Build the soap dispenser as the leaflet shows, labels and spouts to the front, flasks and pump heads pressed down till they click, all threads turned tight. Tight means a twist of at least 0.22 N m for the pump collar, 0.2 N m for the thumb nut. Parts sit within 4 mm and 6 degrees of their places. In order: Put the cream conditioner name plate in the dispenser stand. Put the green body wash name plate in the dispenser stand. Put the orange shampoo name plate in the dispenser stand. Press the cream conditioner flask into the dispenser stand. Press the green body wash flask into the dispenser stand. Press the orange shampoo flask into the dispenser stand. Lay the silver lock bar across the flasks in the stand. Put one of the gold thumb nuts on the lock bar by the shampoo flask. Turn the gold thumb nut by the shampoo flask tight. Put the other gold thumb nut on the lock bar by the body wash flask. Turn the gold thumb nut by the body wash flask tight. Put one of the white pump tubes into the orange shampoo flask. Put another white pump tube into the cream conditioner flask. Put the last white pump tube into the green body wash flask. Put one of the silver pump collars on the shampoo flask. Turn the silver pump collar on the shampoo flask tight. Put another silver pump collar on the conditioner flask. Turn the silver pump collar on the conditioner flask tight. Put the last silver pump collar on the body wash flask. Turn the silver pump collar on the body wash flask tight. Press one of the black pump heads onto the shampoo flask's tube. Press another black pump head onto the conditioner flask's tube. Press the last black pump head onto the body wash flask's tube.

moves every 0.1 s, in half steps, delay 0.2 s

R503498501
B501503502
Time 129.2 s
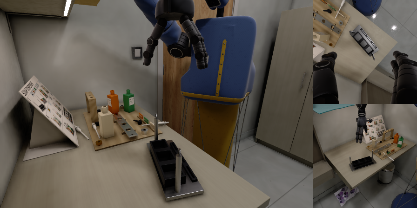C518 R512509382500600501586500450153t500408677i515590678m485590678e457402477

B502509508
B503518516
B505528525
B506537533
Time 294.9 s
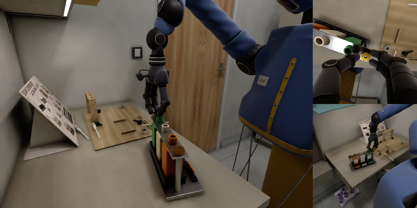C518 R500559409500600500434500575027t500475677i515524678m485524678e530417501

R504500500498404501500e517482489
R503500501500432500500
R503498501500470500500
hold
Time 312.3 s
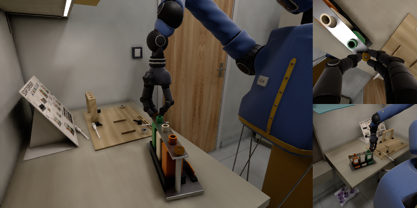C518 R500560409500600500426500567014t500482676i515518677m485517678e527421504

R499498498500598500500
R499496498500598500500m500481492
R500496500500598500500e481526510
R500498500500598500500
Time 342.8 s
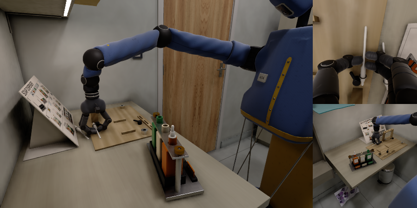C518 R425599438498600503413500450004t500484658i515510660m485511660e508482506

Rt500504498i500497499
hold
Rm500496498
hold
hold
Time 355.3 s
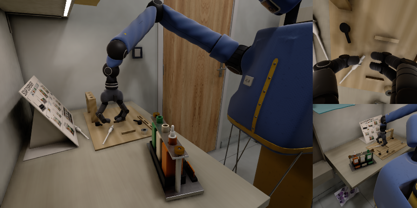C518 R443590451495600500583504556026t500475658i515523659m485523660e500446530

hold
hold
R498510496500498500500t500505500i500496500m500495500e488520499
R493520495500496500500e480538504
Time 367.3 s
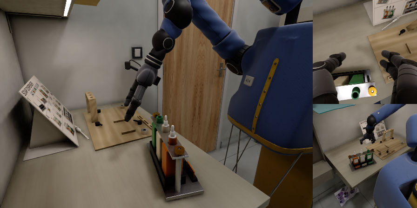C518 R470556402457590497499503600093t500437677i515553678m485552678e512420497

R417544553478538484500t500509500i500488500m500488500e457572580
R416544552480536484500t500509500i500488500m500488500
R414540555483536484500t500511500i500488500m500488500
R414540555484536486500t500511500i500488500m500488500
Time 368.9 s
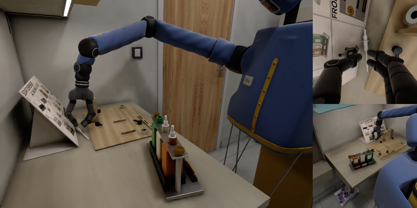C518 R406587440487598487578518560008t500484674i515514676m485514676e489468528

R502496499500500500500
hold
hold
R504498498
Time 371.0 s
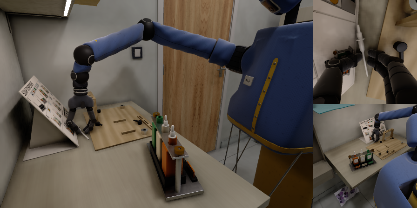C518 R408595438495600494584508553008t500484677i515515678m485515678e486472519

R504498500504500495500t500501500i500496500m500499500
R503500501505500497500i500496501
R503500501504500498500i500496500
Rt500503499i500500499m500498500
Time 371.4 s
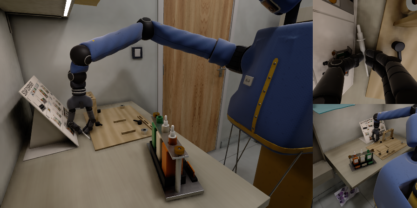C518 R409595439498600497585503553004t500486677i515510678m485513678e485471515

Rt500506498i500499499m500496499
Rt500507498i500499499m500495499
Rm500495498
Rt500504498
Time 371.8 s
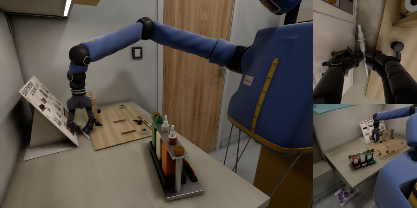C518 R409595439499600498585502553001t500487677i515509677m485513678e485471514

R502496499m500494498
R502484499
R505468497500502500500
R515460494500510500500t500503499m500498499
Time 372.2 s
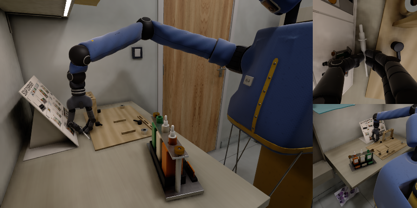C518 R409594439499600498585502553000t500489676i515509677m485510678e485471514

R528466489500522500500t500503499i500498499m500499499e505486502
R551478482502540499500t500503499i500498499m500499499
R544488485502534499500t500503499i500497499m500498499
R521496493500516500500t500503499
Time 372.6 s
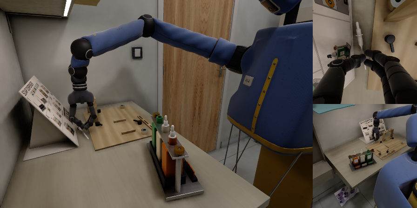C518 R415588437498600498592502538000t500492674i515507677m485507676e487467517

hold
Rm500498500
Rt500498501i500501501m500501501
hold
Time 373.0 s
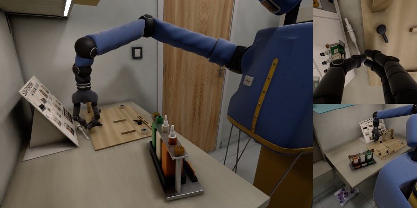C518 R417588436498600499595502531000t500493674i515507677m485507676e487467518

R493496504499494503500t500497502i500503501m500503501
R478496514498488505500t500493501i500506500m500507501
R467498522495482507500t500489501i500510500m500510501
R460498526494476510500t500490501i500509501m500509501
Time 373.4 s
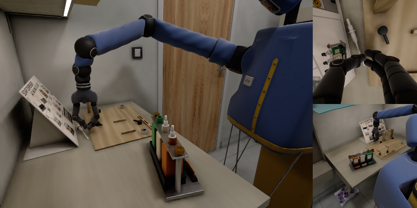C518 R415588438496600498593504536000t500490676i515510678m485510677e487467519

R463498524496478509500
R469500519497482506500
R480506513498488505500t500499500m500501500
R491512505i500501500
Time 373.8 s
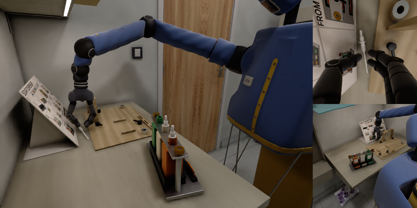C518 R406588443492599493586510550016t500480677i515518678m485518678e488468523

R500516500499498503500
R502518499
R502514499
R503510496
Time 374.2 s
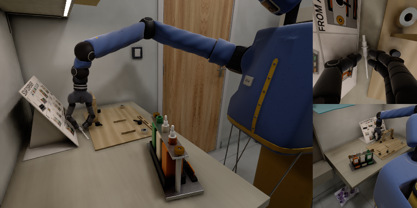C518 R405592444491599493585512552017t500480677i515519678m485519678e487470524

R504508498
R502506499
hold
hold
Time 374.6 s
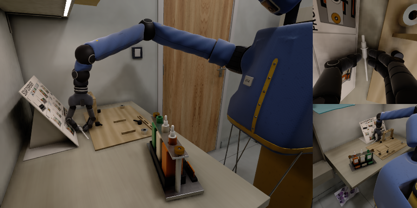C518 R405595444490599492585512552017t500480677i515519678m485519678e487472525

R504498498503500496500t500502500i500498500m500498500
R504498498504500495500t500505500i500495500m500494500
R504500498506500494500t500505500i500495500
R504500500505500493500t500505500i500495500m500494500
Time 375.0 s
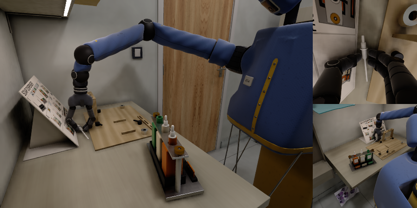C518 R405595444492600494585510552013t500481677i515517678m485517678e486472522

R503500501504500495500t500501500i500495500m500499500
R503500501503500496500t500502499i500499499m500498499
Rt500505498i500498499m500496499
Rt500508497i500496498m500494498
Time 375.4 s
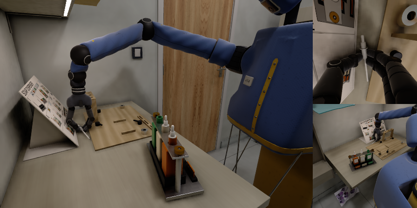C518 R405595444496600496585505552009t500483677i515513679m485514679e485472518

Rt500510496i500494497m500493497
hold
Rt500509497i500494498
hold
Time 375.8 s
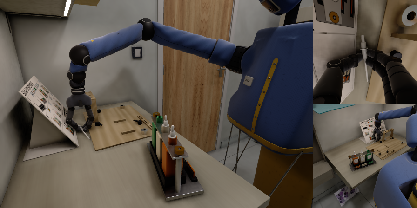C518 R405595444497600497585505552007t500484677i515513678m485513678e485472518

hold
R502496499
R504494498
R504490498
R504484500
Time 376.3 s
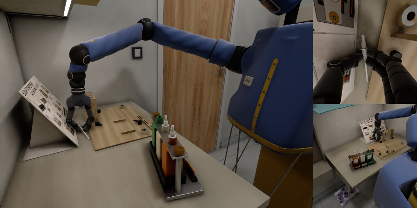C518 R405595444497600497585505552007t500484677i515514678m485513678e485472518

R504480500
R505480502
R507478501
R508478502e504488500
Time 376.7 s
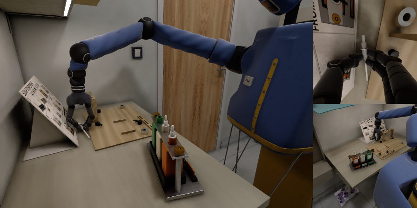C518 R406592444497600497585505552006t500485677i515514678m485512678e486470519

R507484501
hold
hold
Ri500493497m500496499
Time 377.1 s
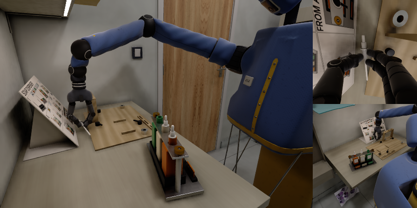C518 R407589445497600497585505552006t500485677i515514678m485512678e487467519

hold
hold
R502482499
R504470498
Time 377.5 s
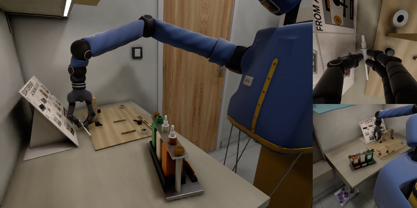C518 R406589445497600497585505552006t500485677i515514678m485513678e487467519

R514468492500496500500
R529478487500490500500
R558494473500478500500
R587510463501468497500
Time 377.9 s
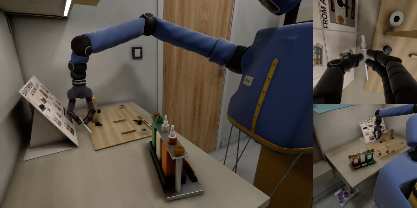C518 R409584443497600496583505555006t500485677i515514678m485513678e489464520

R600512458501460497500
R603506456498456496500e508486507
R601500460498458496500
R591500463498462496500
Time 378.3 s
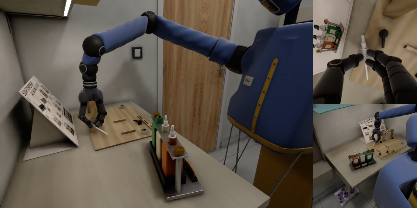C518 R429587435499600496564504576006t500485677i515514678m485513678e491461523

R566508474498474496500
R535516486498488496500
R513522495499496498500
R505520497
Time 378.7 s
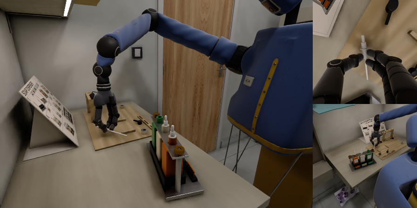C518 R443589429501600495548504587006t500485677i515514678m485513678e491460523

R504512498499500498500
hold
hold
hold
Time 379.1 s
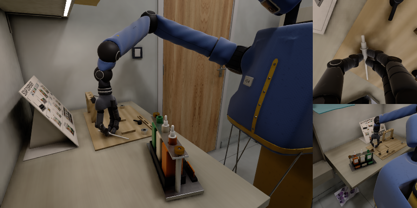C518 R444592429502600494548504588006t500485677i515514678m485513678e490462523

hold
R501500497
R502504499
R502506499
R502504499
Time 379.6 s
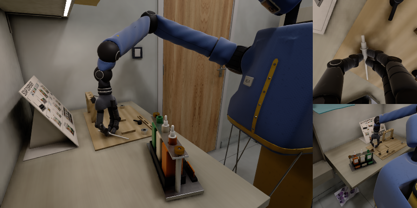C518 R444592429502600494548504588006t500485677i515514678m485513678e490462523

R502496499
hold
hold
hold
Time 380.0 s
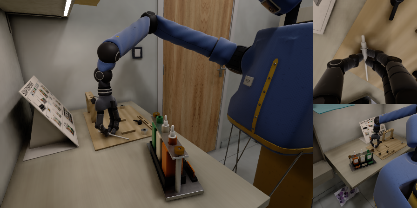C518 R443593429502600494548504588006t500485677i515514678m485512678e490462523

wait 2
Rt500505498i500495498m500497499
R502498499501500502500t500501500i500499500m500499500
Rt500499500i500501500m500501500
Rt500497500i500503500m500503500
Rt500496500i500504500m500504500
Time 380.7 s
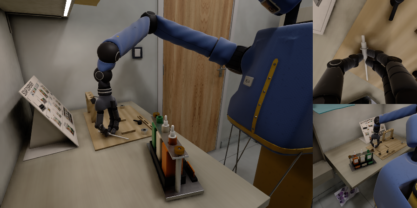C518 R443593429502600494548504588007t500484677i515514678m485513678e490462523

Rt500494500i500506500m500508500
Rt500493500i500507500m500509500
Ri500507500
R504496498
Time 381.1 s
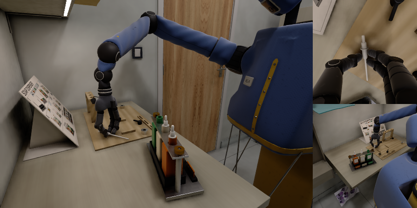C518 R443593429502600495548504588017t500479677i515519678m485518678e490462523

Ri500502500
hold
R502496499
R502494499
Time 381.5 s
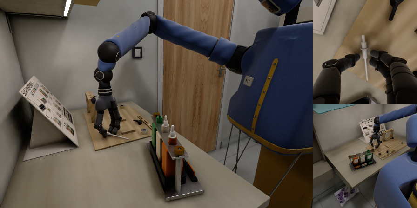C518 R444593429501600495548504588026t500475677i515524678m485524678e490462523

R502490499
R502484499
R504474498
R504462498
R502448499
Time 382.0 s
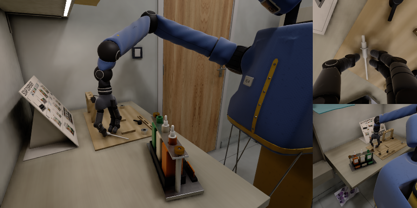C518 R443590429501600494548504588027t500475677i515524678m485524678e491461524

R502446499
R501460497
R503480496
hold
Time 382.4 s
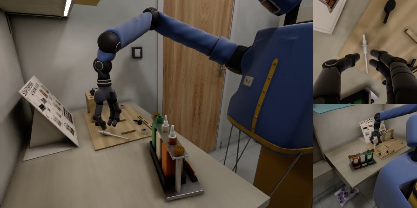C518 R443580429501600494548504588027t500475677i515524678m485524678e494456525

hold
hold
Rt500493502i500506502m500507502
Rt500478505i500525505m500525505
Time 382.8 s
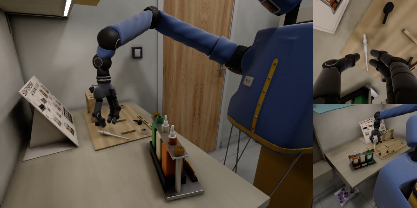C518 R443579429501600494548504588027t500475677i515524678m485524678e494455525

Rt500452504i500546504m500543504
Rt500446500i500551500m500556499
Rt500458496i500544495m500541496
Rt500478495m500526494
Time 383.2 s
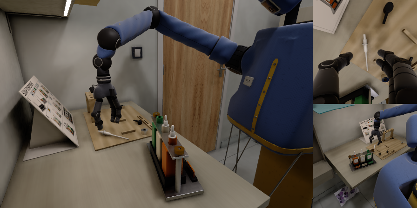C518 R443579429501600495548504588110t500432683i515565684m485564684e494455525

Rt500488495i500512496
Rt500493497
Rt500500499i500499500m500498500
R500498500500496500500t500511500i500490500m500489500
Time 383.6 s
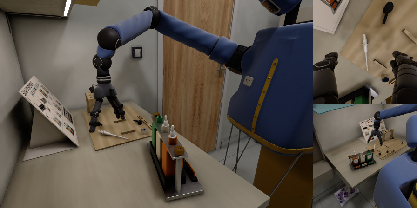C518 R443579429501600495548504588153t500408677i515590678m485589678e494455525

R497498499500492500500t500513500i500488500m500488500
R496502500501486502500t500511499i500490499m500489499
R492504502501480502500t500508499i500490499m500489499
R488506504503476501500t500507500i500489500m500488500e498496483
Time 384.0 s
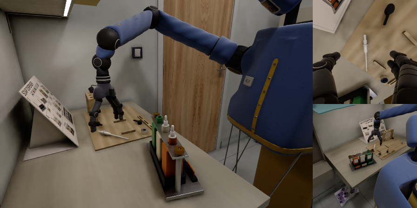C518 R443580429502600495542504590134t500421677i515578678m485577678e494455524

R486506503503474501500t500506500i500488500m500487500
R484506504504474503500t500506500i500488500m500487500
R485506506504472503500t500507500i500488500m500487500e491514491
R485506506503472501500t500508500i500488500m500487500e486528499
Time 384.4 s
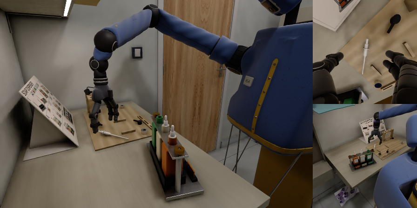C518 R439582430502600497524503597112t500429677i515564678m485562678e493454520

R482506505501474502500t500509500i500488500m500487498e488524495
R483506502503474501500t500509500i500488498m500488493
R485506501503472501500t500509500i500488493m500488488
R483504502503472501500t500510500i500488487m500487485
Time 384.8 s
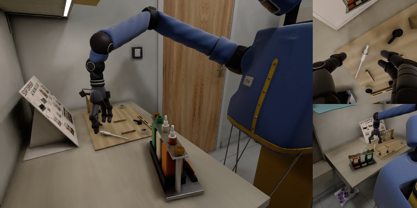C518 R435584432502600499504501600086t500439677i515550678m485545675e492457519

R484504504503474501500t500510500i500487484m500489489e492512489
R486504503504474503500t500512494i500489489m500490494e486526496
R486506503504476503500t500512488i500490494m500491498e487524493
R488508499503482501500t500512484i500491498m500494499
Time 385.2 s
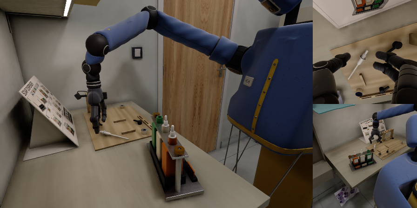C518 R431585433502600501483500599058t500452676i515533662m485531661e490459517

R493508499501486502500t500512488i500494500m500495500
R497508499501490502500t500509493i500495500
R500508500t500507497
R501508497t500506499
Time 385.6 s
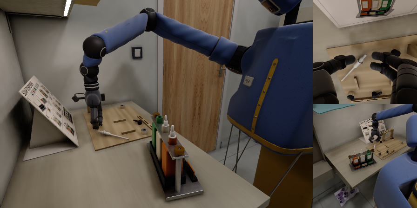C518 R429588433501600502472498596035t500467659i515525660m485524660e489460515

R502508499500500500500t500505500
Rt500503500
Rt500504499i500497499m500497499
Rt500501500i500499500m500499500
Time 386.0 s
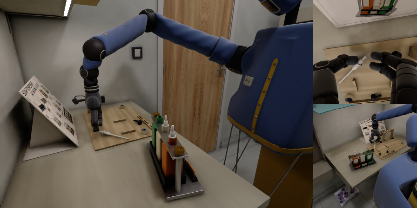C518 R429590433501600502471498596028t500473658i515523660m485523660e489461515

Rt500503499i500497499m500497499
Rt500501500i500501500m500501500
hold
R504498498t500501501i500498501m500498501
R504506498t500504501i500496501m500495501
R504518498t500505500i500495500m500495500
R504528498t500505500i500495500m500494500
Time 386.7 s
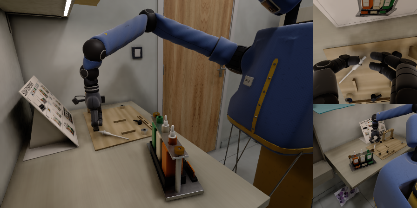C518 R429590433501600502471498596023t500476658i515521660m485521660e489461515

R504532498t500504500i500495500m500494500
R503526501t500503500i500495500m500495500
R503516501t500503500i500495500m500494500
R502506499t500504500i500495500m500494500
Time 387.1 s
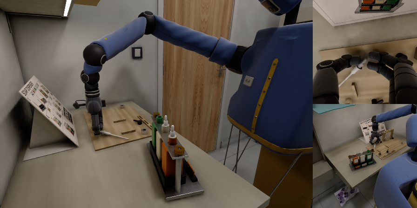C518 R429597433501600502471498596011t500482659i515515660m485514661e487465514

Rt500504500i500495500m500494500
Rt500504500i500495500
Rt500500499i500499499m500499499
Rt500502497i500499498m500497497
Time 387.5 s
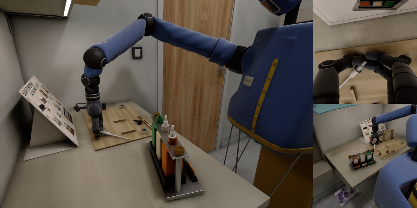C518 R429598433501600502471498596001t500486659i515509660m485509661e487466514

Rt500505496i500497497m500494496
R504498498t500506497
Rt500506498i500496499
Rm500493497
